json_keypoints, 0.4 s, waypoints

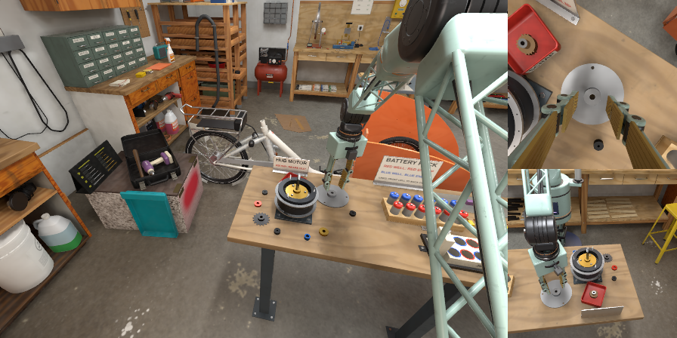R 901 185 72, 0 0 -100, 52 -85 0, 58. Base. Camera 61 241 732, 74 29 -60, 36 -93 0
{"arm": {"points": [900.8, 184.7, 191.7, 880.1, 218.0, 71.8, 920.9, 151.3, 71.7]}, "base": [0.0, 0.0, 0.000]}

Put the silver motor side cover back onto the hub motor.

{"arm": {"points": [899.7, 184.6, 151.8, 879.4, 218.0, 31.8, 920.0, 151.0, 31.8]}, "base": [0.0, 0.1, 0.000]}
